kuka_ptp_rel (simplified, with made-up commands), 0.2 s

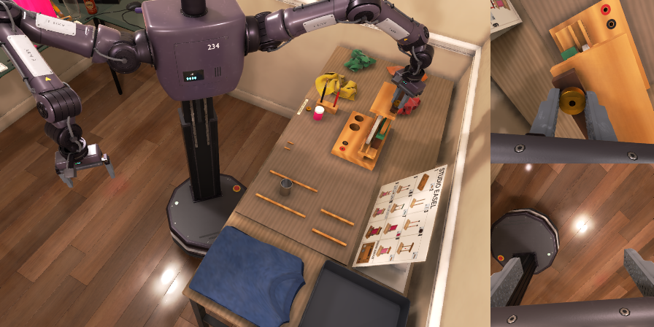R joints 12 118 -20 130 -68 17 125, 321 -400 1159, 0 0 -100, 0 -100 0, 110. L joints -43 134 -68 73 38 44 -124, 248 737 1126, 1 0 -100, -98 -18 -1, 27. Torso joints 899. Base. Camera 999 -154 2000, -57 21 -80, 30 95 3

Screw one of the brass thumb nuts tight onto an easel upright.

L: PTP_REL {A1 -0.13, A2 0.32, A3 0.09, A4 0.35, A5 -0.23, A6 -0.31, A7 0.22}
L: GRIP(41.5)
